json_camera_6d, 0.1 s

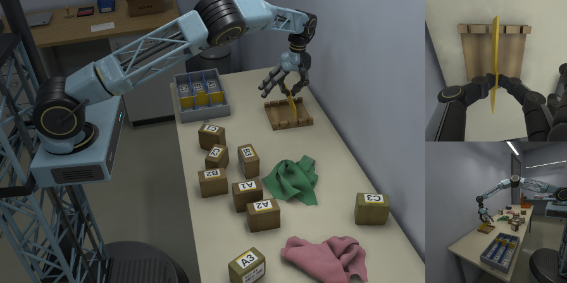R 304 -198 1687, -4 79 61, -100 2 -8, 0, tips 0 -12 175, 30 109 168, 0 9 178, -30 109 169. Camera 1019, -9 -78 -61
{"arm": {"position": [0.304, -0.198, 1.687], "rotation": [0.077, 0.608, -0.790, -0.996, 0.017, -0.085], "gripper": 0.000, "thumb": [0.000, -0.012, 0.175], "index": [0.030, 0.109, 0.168], "middle": [0.000, 0.009, 0.178], "ring": [-0.030, 0.109, 0.169]}}

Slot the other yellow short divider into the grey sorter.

{"arm": {"position": [0.265, -0.230, 1.689], "rotation": [-0.070, 0.625, -0.778, -0.997, -0.077, 0.027], "gripper": 0.000, "thumb": [0.000, 0.013, 0.161], "index": [0.030, 0.101, 0.172], "middle": [0.000, -0.031, 0.152], "ring": [-0.030, 0.107, 0.170]}}
